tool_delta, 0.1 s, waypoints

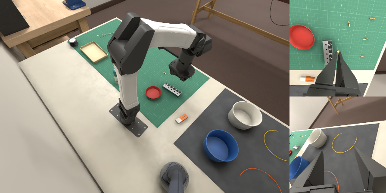R 575 513 38, 8 37 93, 91 35 -22, 75. L 133 535 500, -3 99 14, 80 -7 60, 5. Camera 1453, 0 83 55, 100 0 0

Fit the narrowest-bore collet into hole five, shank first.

R500500500 L489483497499537511495
